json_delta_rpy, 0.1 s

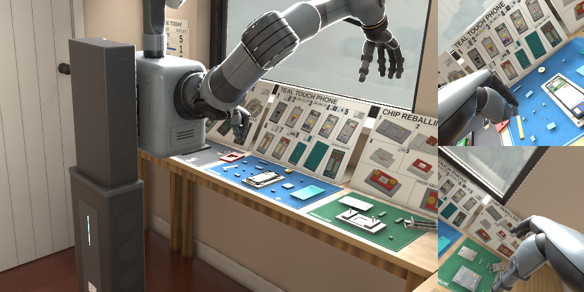R 467 -422 437, 1 0 -100, 100 0 1, 96, tips 17 -13 122, 29 106 123, 6 107 125, -18 107 121. L 471 87 135, -1 -3 -100, -100 2 1, 0, tips 17 -40 123, 24 -50 125, 6 -44 70, -13 -41 62. Base. Camera -720 -1128 667, 63 70 -32, 75 -66 3

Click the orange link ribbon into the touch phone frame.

{"left": {"position": {"x": 0.3, "y": 1.0, "z": -1.1}, "rotation": {"roll": -0.4, "pitch": 0.0, "yaw": 0.0}, "thumb": {"thumb_x": -0.5, "thumb_y": 7.4, "thumb_z": 1.1}, "index": {"index_x": 0.5, "index_y": -7.9, "index_z": 1.7}, "middle": {"middle_x": 0.0, "middle_y": 0.0, "middle_z": 1.1}}}
